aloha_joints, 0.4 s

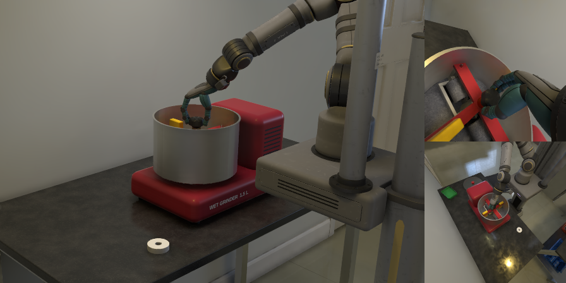R joints 62 42 80 130 87 -30 -117, 456 97 232, -1 0 -100, 95 33 -1, 36, tips 12 14 105, 21 63 105, 5 62 105. Torso joints 587. Base. Camera -669 1234 731, 65 -69 -33, -72 -69 4
[1.084, 0.738, 1.404, 2.265, 1.524, -0.529, -2.043, 0.45, 0.012, 0.014, 0.105, 0.021, 0.063, 0.105, 0.005, 0.062, 0.105, 0.587, 0.000, 0.000, 0.000]

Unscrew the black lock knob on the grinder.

[0.623, 0.662, 1.229, 2.133, 1.626, -1.138, -1.075, 0.57, 0.013, 0.010, 0.105, 0.021, 0.068, 0.105, 0.005, 0.068, 0.105, 0.586, 0.000, 0.000, 0.000]
